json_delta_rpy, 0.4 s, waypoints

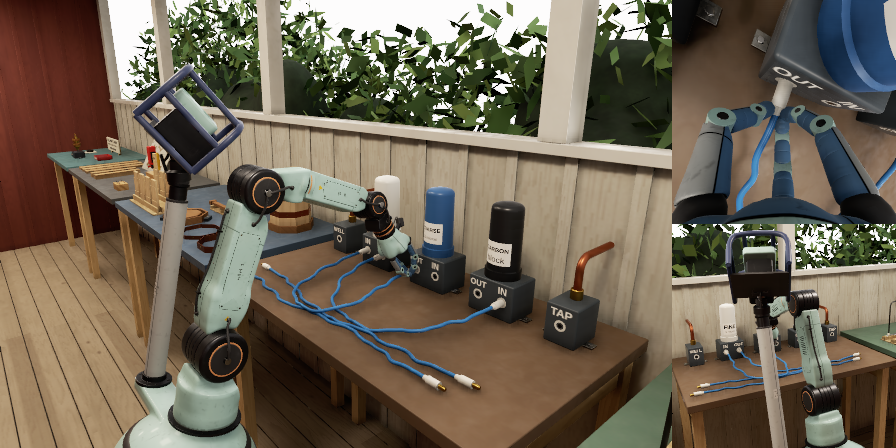R 577 -31 58, 50 -13 -85, -10 -99 8, 3, tips 0 -21 146, 3 1 146, -5 0 147. Base. Camera -387 -959 607, 58 76 -29, 79 -61 -2

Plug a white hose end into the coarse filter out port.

{"arm": {"position": {"x": -3.1, "y": -0.5, "z": -0.5}, "rotation": {"roll": 0.2, "pitch": -0.2, "yaw": 0.4}, "grip": 0.38, "thumb": {"thumb_x": 0.0, "thumb_y": 36.8, "thumb_z": -25.8}, "index": {"index_x": -41.5, "index_y": -23.1, "index_z": -51.8}, "middle": {"middle_x": 44.2, "middle_y": -22.8, "middle_z": -54.0}}, "base": {"forward": 0.2, "left": 0.0, "turn_left": 0.0}}
